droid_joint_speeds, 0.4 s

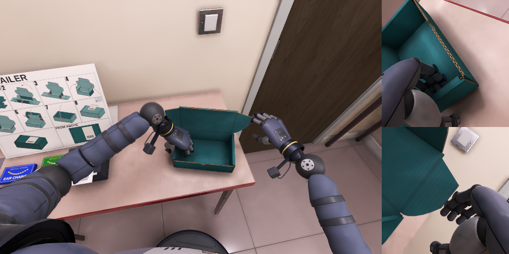R joints -2 27 -12 104 73 -24 -48, 543 -159 101, 56 38 -74, 61 42 67, 42, tips 15 18 124, 21 75 125, 4 75 125, -13 76 121, -27 78 109. L joints 28 30 -45 98 58 -79 -48, 445 115 22, 4 20 -98, 0 98 20, 40, tips 15 -19 124, 21 -73 124, 4 -75 125, -13 -76 121, -27 -77 110. Torso joints 810. Base. Head 9 54. Camera 120 13 662, 58 9 -81, 15 -99 0

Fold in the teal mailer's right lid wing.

[-0.14, -0.07, -0.01, 0.17, -0.24, 0.00, 0.14, 0.57, 0.000, 0.000, 0.000, 0.000, 0.000, 0.000, 0.000, 0.000, 0.000, 0.000, 0.000, 0.000, 0.000, 0.000, 0.000, -0.01, 0.01, 0.01, 0.00, 0.01, 0.01, -0.01, 0.43, 0.000, 0.000, 0.000, -0.001, -0.005, 0.000, -0.003, -0.001, 0.002, 0.000, 0.000, 0.000, 0.000, 0.000, 0.000, 0.000, 0.000, 0.000, -0.002, 0.00, 0.00]
